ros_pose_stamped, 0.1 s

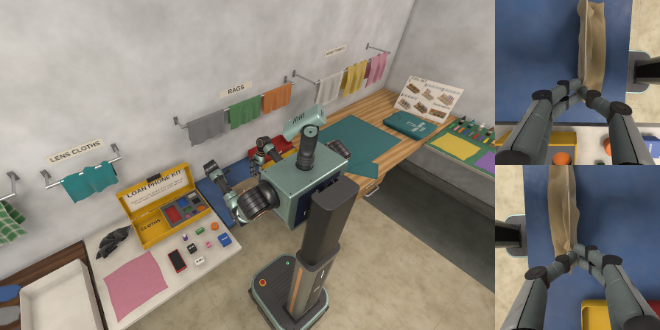R 523 -104 898, -4 35 -94, 100 2 -4, 0, tips 0 -8 146, 12 2 147, -12 6 146. L 522 103 904, -3 -34 -94, -100 1 3, 0, tips 0 10 145, 12 -3 147, -12 -2 145. Base. Camera -405 583 2072, 60 -41 -69, -59 -81 -3
right_pose: {position: {x: 0.5234, y: -0.1045, z: 0.8976}, orientation: {x: -0.691, y: -0.701, z: -0.110, w: 0.139}}
right_gripper: {position: 0.0000}
right_thumb: {thumb_x: 0.0000, thumb_y: -0.0084, thumb_z: 0.1457}
right_index: {index_x: 0.0115, index_y: 0.0021, index_z: 0.1475}
right_middle: {middle_x: -0.0115, middle_y: 0.0061, middle_z: 0.1461}
left_pose: {position: {x: 0.5220, y: 0.1027, z: 0.9041}, orientation: {x: 0.696, y: -0.696, z: 0.113, w: 0.134}}
left_gripper: {position: 0.0000}
left_thumb: {thumb_x: 0.0000, thumb_y: 0.0098, thumb_z: 0.1452}
left_index: {index_x: 0.0115, index_y: -0.0027, index_z: 0.1474}
left_middle: {middle_x: -0.0115, middle_y: -0.0019, middle_z: 0.1452}
base: {forward: 0.0000, left: 0.0000, turn_left: 0.000}

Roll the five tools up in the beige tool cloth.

right_pose: {position: {x: 0.5225, y: -0.1043, z: 0.9003}, orientation: {x: -0.691, y: -0.700, z: -0.117, w: 0.139}}
right_thumb: {thumb_x: 0.0000, thumb_y: 0.0089, thumb_z: 0.1372}
right_index: {index_x: 0.0115, index_y: -0.0126, index_z: 0.1398}
right_middle: {middle_x: -0.0115, middle_y: -0.0055, middle_z: 0.1406}
left_pose: {position: {x: 0.5207, y: 0.1032, z: 0.9067}, orientation: {x: 0.695, y: -0.696, z: 0.117, w: 0.135}}
left_thumb: {thumb_x: 0.0000, thumb_y: -0.0058, thumb_z: 0.1379}
left_index: {index_x: 0.0115, index_y: 0.0122, index_z: 0.1398}
left_middle: {middle_x: -0.0115, middle_y: 0.0069, middle_z: 0.1407}
base: {forward: -0.0001, left: 0.0000, turn_left: 0.000}
